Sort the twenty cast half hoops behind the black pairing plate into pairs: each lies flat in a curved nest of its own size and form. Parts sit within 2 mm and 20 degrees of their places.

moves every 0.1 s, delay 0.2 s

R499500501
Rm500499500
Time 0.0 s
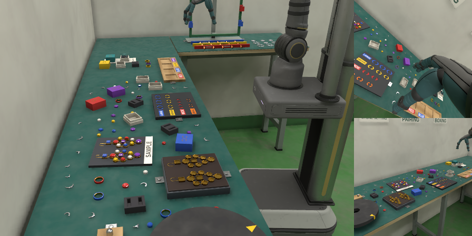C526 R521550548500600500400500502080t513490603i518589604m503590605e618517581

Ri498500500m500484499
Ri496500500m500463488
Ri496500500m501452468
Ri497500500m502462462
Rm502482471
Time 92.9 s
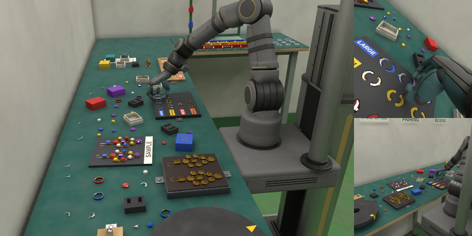C526 R482621535503598483401500483008t515524591i515552592m506537557e559535511

hold
hold
hold
hold
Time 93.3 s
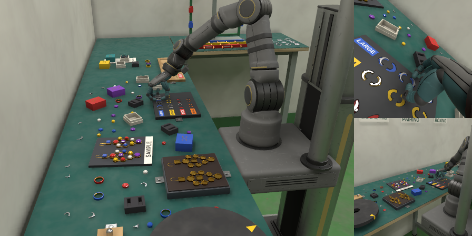C526 R482622535503598483401500484008t515524591i515552592m506537557e559535512

hold
R500500499
hold
Rt500502499
Rt500501500i500499500
Rt500499500i500501500
Rt500498500i500502500
Rt500497500i500503500
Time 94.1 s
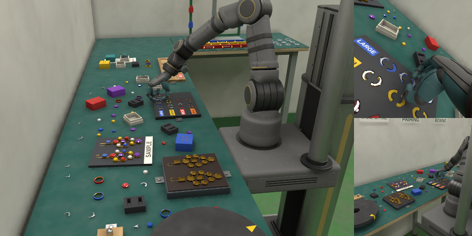C526 R482622535503598483401500484008t514524591i515552592m506537557e559535511

Rt500497500i500503500
Rt500496501i500503500
Rt499497500
hold
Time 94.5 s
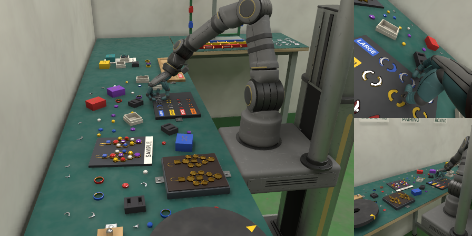C526 R482622535503598483401500484013t514521591i515555592m506537557e559535511

R499500500
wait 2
R497495493500498500500t501502500i500499500m500499506
R493490484500495500500t500503499i500497499m500499505
R487482469501491500500t500505498i500496498m500500501
R482478457502488500500i500496498m500500497
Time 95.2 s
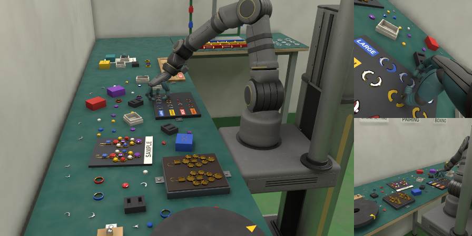C526 R481622535503598483401500483015t514519591i515557592m506537557e559535511

R478478443502484501500t500500501i500501500m500500502
R475482433502482501500t501500501
R473488426502480501500e493499490
R473494424502480501500
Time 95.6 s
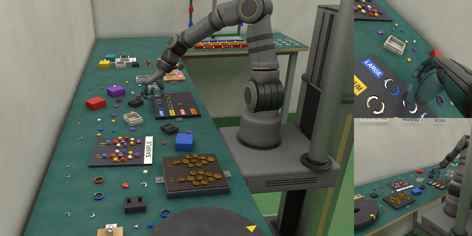C526 R477616523505599485404501472009t514523589i515553590m506536559e558533505

R474497423502480501500i500501501
R475499421502480502500
R476499419502479502500
R478500418502479502500
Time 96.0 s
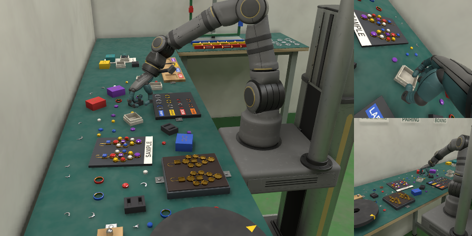C526 R468613499507599489413501451010t515523590i515555591m506536563e555533503

R479500417501480502500
R480500416501480502500
R482500415501480502500
R484500414501480503500
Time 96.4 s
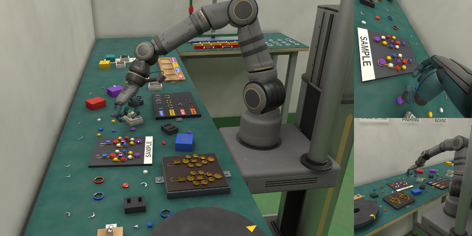C526 R461613472507600494427501432011t515523590i515556592m506536563e546536503

R486500414501480503500
R487500413501480503500
R489500412501479503500
R491500411501480503500
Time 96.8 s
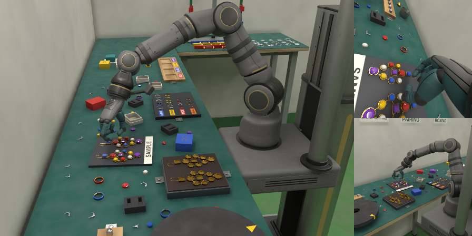C526 R455613444506600497444501417011t515523590i515556592m506536563e533542499

R493500411501480503500
R496500412500480503500
R497504418500481503500
R499509427500483503500
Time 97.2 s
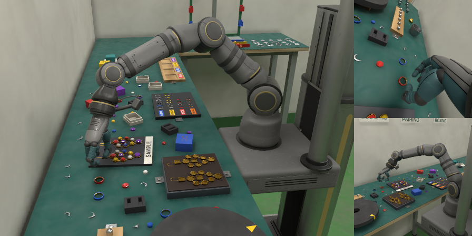C526 R452613416504600499464501407011t515523590i515556592m506536563e520551486

R500516442500487503500
R501520458500491502500
R500520477499495502500
R500516490499497501500
